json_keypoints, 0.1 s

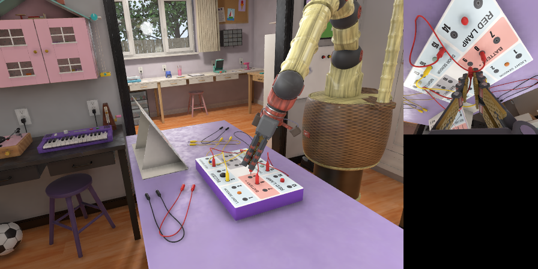R 630 426 109, 34 -19 -92, 51 86 1, 10. Base. Camera 847 1167 490, -8 -94 -34, -99 11 -6
{"arm": {"points": [589.6, 449.2, 219.1, 622.4, 413.0, 108.4, 638.0, 439.1, 108.7]}, "base": [0.0, 0.0, 0.000]}

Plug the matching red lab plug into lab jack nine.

{"arm": {"points": [591.3, 448.3, 218.6, 624.2, 415.0, 107.4, 637.3, 436.9, 107.7]}}
